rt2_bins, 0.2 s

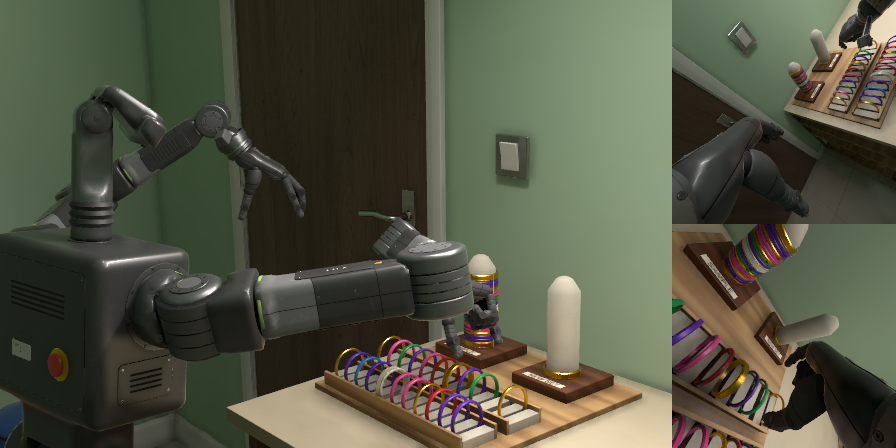R 553 -347 126, -8 -42 -90, 97 -25 3, 51, tips 15 2 124, 15 92 125, 6 43 74, -10 40 66, -21 39 60. L 565 155 295, 0 0 -100, -73 68 0, 96, tips 15 12 123, 21 -106 124, 4 -106 125, -13 -107 122, -28 -104 102. Base. Camera -743 -1186 691, 73 65 -22, 66 -75 -3

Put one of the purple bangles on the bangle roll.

0 124 135 115 111 135 132 119 128 128 128 128 128 128 128 128 128 128 128 128 128 128 128 128 128 128 128 128 128 0 128 128 128 128 128 128 128 128 128 128 128 128 128 128 128 128 128 128
